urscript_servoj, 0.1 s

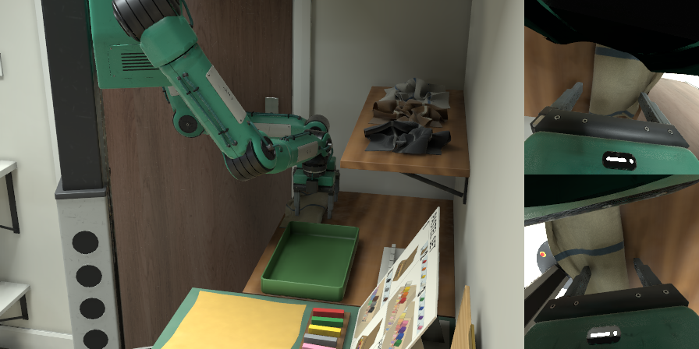R joints 31 0 -64 65 28 -81 -13, 498 64 817, 0 0 -100, 93 -37 0, 82. L joints 12 5 -19 80 9 -89 -93, 527 168 825, 1 0 -100, -93 36 -1, 106. Torso joints 882. Base. Camera 113 -1744 1629, 12 93 -35, 99 -13 -1
servoj([0.5368, -0.0059, -1.1109, 1.1288, 0.4817, -1.4099, -0.2287]) # right
rq_move(65) # right
servoj([0.2047, 0.0912, -0.3375, 1.4047, 0.1492, -1.5584, -1.6212]) # left
rq_move(8) # left
set_torso([0.882])
set_base([0.000, 0.000, 0.0000])

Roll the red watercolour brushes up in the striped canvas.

servoj([0.5367, -0.0068, -1.1111, 1.1283, 0.4819, -1.4110, -0.2284]) # right
rq_move(84) # right
servoj([0.2119, 0.0887, -0.3378, 1.3924, 0.1500, -1.5547, -1.6222]) # left
rq_move(27) # left
